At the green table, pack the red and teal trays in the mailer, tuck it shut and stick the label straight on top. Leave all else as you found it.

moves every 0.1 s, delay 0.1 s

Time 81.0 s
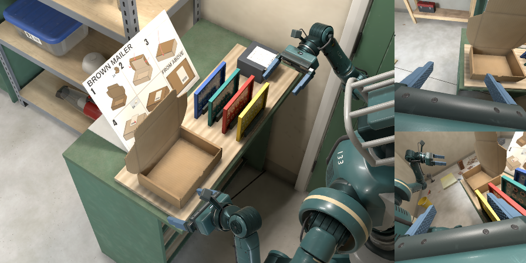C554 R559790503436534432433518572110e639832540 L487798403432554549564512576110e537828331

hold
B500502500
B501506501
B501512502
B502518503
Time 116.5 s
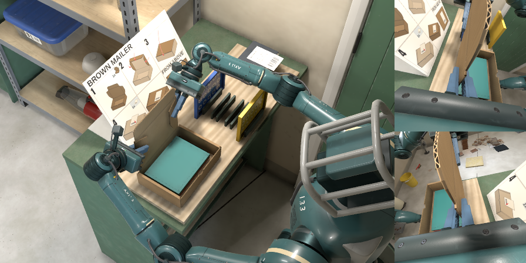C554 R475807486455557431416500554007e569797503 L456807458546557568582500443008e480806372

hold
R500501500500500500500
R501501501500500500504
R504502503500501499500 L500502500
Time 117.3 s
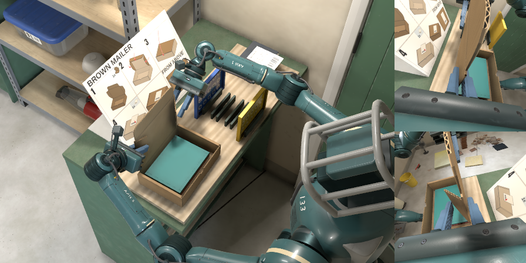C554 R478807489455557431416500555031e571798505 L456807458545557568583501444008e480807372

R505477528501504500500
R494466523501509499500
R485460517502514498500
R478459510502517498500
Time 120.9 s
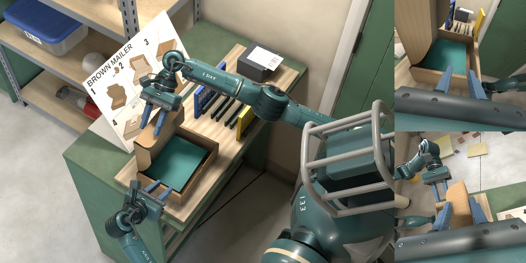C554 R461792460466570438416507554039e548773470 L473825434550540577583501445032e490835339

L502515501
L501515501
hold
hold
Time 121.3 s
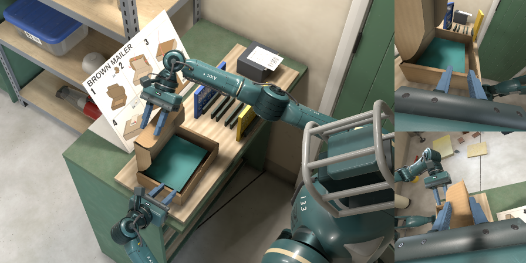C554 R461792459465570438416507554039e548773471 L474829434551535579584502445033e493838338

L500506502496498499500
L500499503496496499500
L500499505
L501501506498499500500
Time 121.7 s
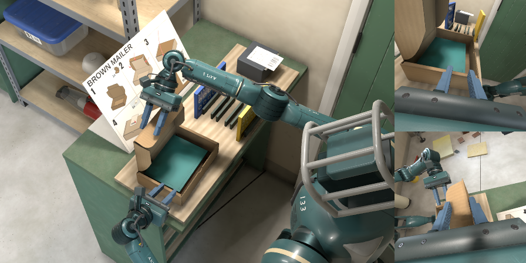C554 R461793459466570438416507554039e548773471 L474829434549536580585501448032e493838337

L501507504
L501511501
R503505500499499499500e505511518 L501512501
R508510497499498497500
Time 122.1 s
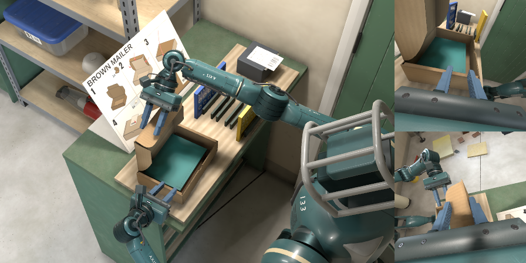C554 R461792459466570438416507554039e548773471 L475829435548536580586501449032e493839337

R515517494498498496500
R520520490497497495508
R523524489497498496500
R522526489499499497500
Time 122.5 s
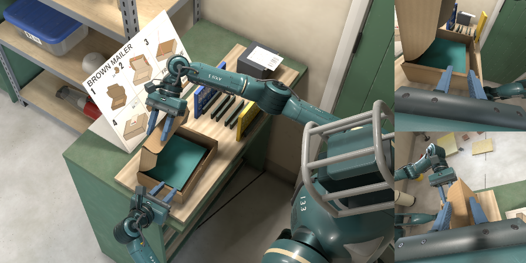C554 R467796456471570435415512551039e553783485 L474829435547535581586501449032e493839337

R520526490502500501500
R518525491505500506500
R516526492507500511500
R514526493509500513497
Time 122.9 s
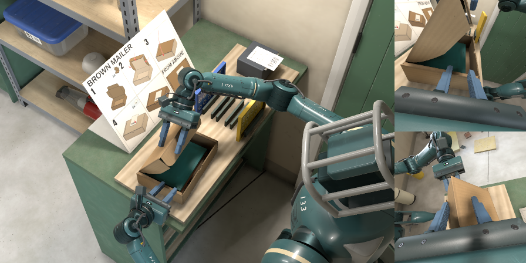C554 R476806450467570437414505551048e565797499 L475829435548535581586501449032e493839337

R511526495509500514500
R509525496509500514490
R507525497509500514500
R505526498509501514504
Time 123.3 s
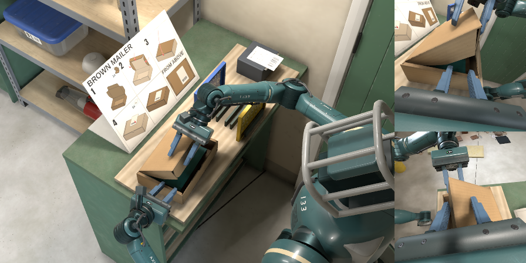C554 R481813448453569445415482550042e572802505 L475829435547535581586501449032e493839337

R504526499509501514500e517519507
R503524499508500513500
R502518499506500510500
R501514500504500506507 L500511501
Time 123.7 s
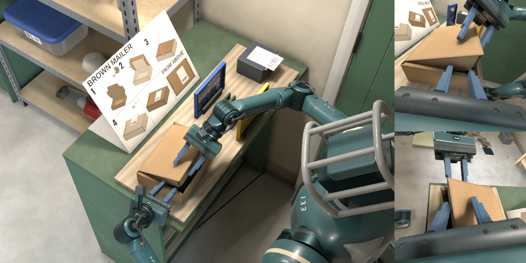C554 R484822446438564454422458547047e580810508 L475829435548535581586501449032e493839337

R502509500500500499500 L500508501
R503504500496500493514 L500505501
R505502498493501488500 L500498500
R507502496492500485500 L497489497497500501496
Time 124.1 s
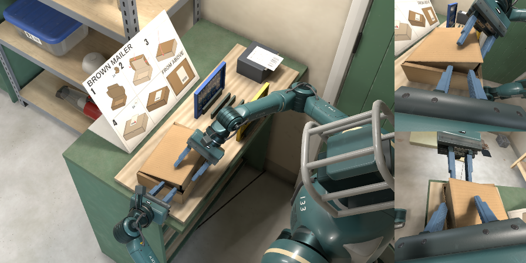C554 R485825445438564454422458546064e582812509 L474829435548536580586501449032e493839337

R509508495491500484500 L489480492496500502500
R507514496491500485500 L482477487495500503500
R504517498493500488500 L481481490494500503500
R502513499496500492500 L484486496494500503500
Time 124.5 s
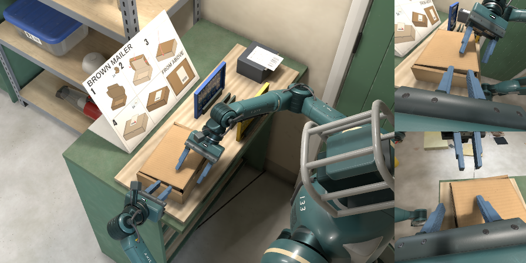C554 R488828444452569446416482551068e579812507 L470822432547541578586500449028e489833337

R501501500498500495500 L491493500
R500491500498500496500
R499484500498500497500 L500500500
R500483500498500497500
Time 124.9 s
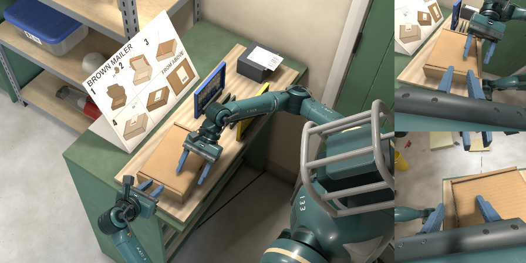C554 R489829443459570442414492551068e577812506 L466818431545547576586500449028e485828339

R500489501
hold
R500500500
hold
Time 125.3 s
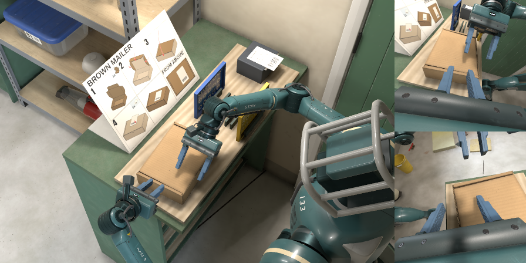C554 R489824444461571441414495551068e576809506 L466818431545547576586500449028e485828339

R500499501
R502496508 L500500502499500501500
R504491518501500501493 L499500504499500501492
R507484533502500501500 L499499508498499501500
R509478545503500501491 L498498511497499501491
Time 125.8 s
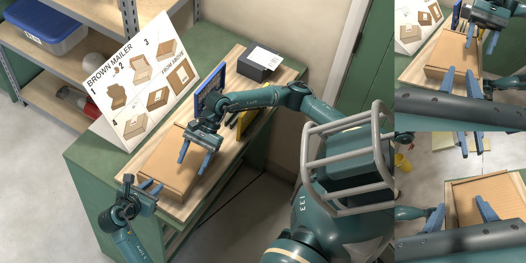C554 R490822449460571442414494551061e578808507 L466818432545548575586500449021e485828340

R511475552503500502500 L497497513497499502500
R512474554503500502494 L497497514497499502485
R515475555505501502500 L497499515496498502500
R519477555507501503500 L497499516496499502506
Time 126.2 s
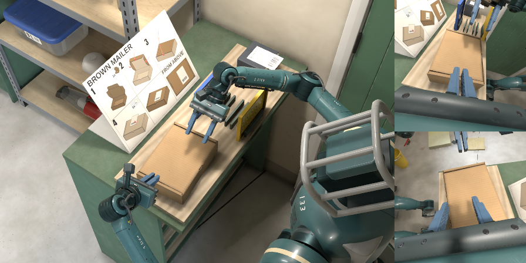C554 R495811471458572445415489551050e585803513 L465816438542553574587500450002e483825345

R526481555510503504500 L497500517496500503500
R533486555513505506494 L498500518496500503495
R538490555516507508500 L497500518495500503500
R541492554518508508500 L497501518495500503500
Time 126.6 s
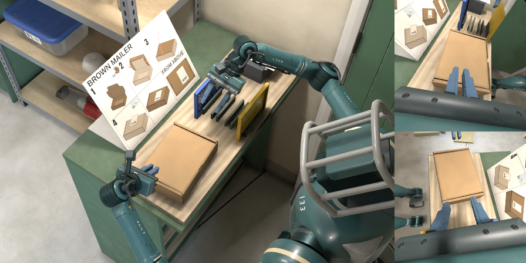C554 R507803495449577460419474553044e599798518 L464816446540559570587500451005e481821352

R542491554519508508500 L498501516496500502500
R542491554518507508492 L498500512497499502500
R543491553518507508500 L498500507
R544493552517507508500 L499500503
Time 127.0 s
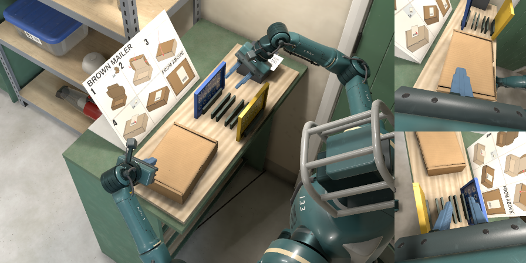C554 R526799519437576488430450552036e623796521 L463816452537564567587500451000e481817359

R545500548515506507500 L500500501500500500500
R547507544513506507500
R549514539511505506500
R550518536510504505500
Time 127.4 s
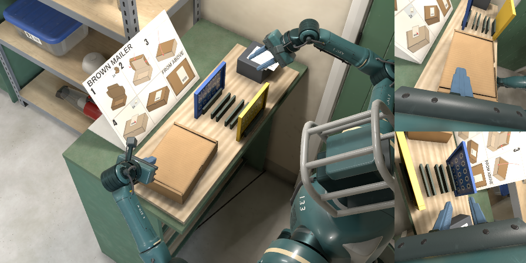C554 R546800539428569510441432545036e648793515 L463816452537564567587500451000e480816360

R549521535510504504500
R546524533509504504500e538482470
R539528527508504504500
R532531521508504504500
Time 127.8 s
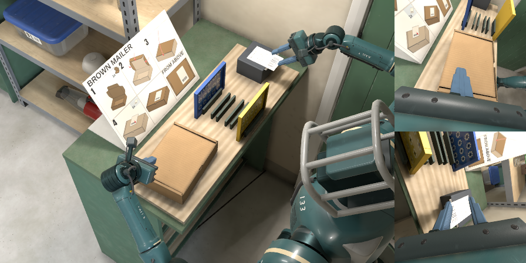C554 R566810553425562524448423538036e670785502 L463816452537564567587500451000e480816360

R521528513506503503500
R512520507504502502500
R505510503
hold
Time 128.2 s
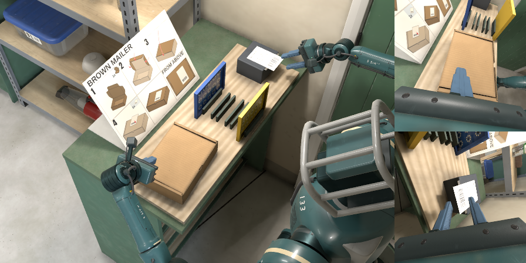C554 R574821558424556532453418533036e676782495 L463816452537564567587500451000e481817360

R500500500
hold
R499501500
R496503503
R492507506500500500490
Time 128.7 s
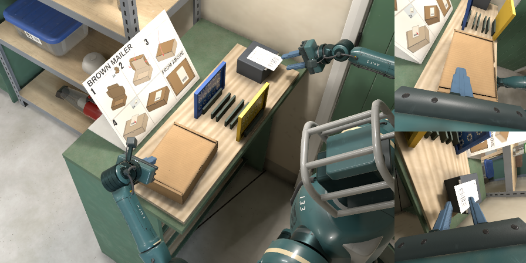C554 R574821559424557532453418533036e676782495 L463816452537564567587500451000e481817360

R487512510
R485514512
R487513511
R491509508501500500474
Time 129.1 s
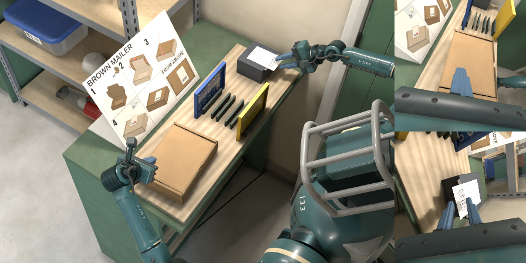C554 R568826563424557531453418533026e671784500 L463816452537564567587500451000e480817360

R495504504
R498501501
hold
hold
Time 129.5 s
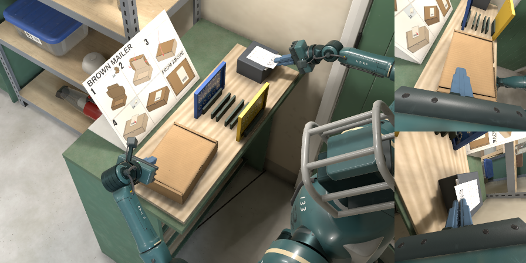C554 R567825564423555533454417531002e670786502 L463816452537564567587500451000e481816360

hold
R499512500
R499508500
R498501500
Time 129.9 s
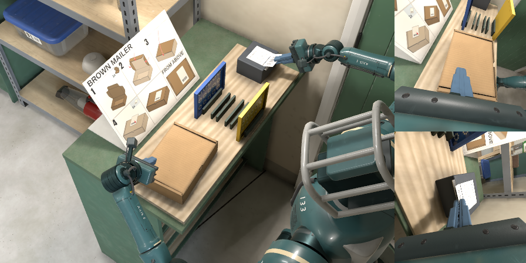C554 R567824564422553533456416531001e670785502 L463816452537564567587500451000e481817360

R497489498
R494475496
R488460491
R484454488
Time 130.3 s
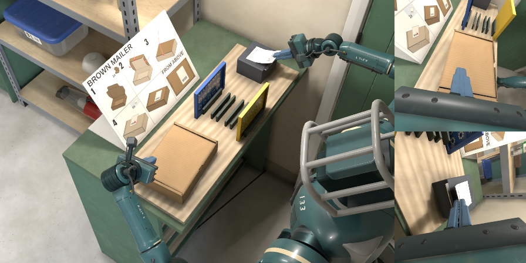C554 R565817563424556532453418533000e669786502 L463816452537564567587500451000e480817360

R481453486
R478455482
R471462474
R465471467
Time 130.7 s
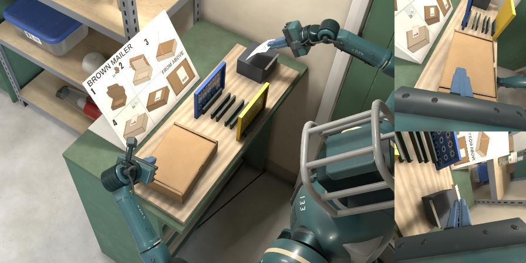C554 R556797556424556532453418533000e664788506 L463816452537564567587500451000e480816360

R459480461
R455485457e459509521
R454488455500499500500e454506520
R454490454e449503517
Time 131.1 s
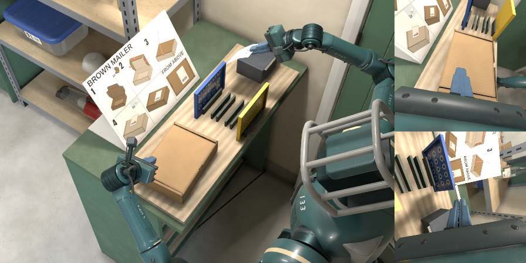C554 R538788539424556532453418533000e650792515 L463816452537564567587500451000e481816360

R455495453500498500500
R456500452500497500500
R457505451500497500500
R456506450500497500500
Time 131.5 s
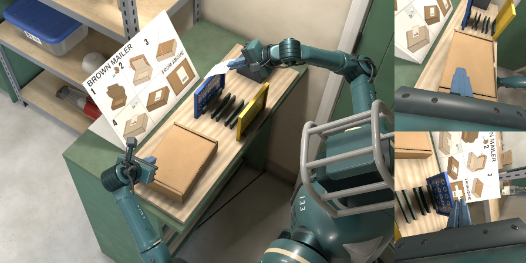C554 R519787519423557530452418531000e627794521 L463816452537564567587500451000e480817360

R457507450500496500500
R458508451500496500500
R463512452500497501500
R468517453500498501500
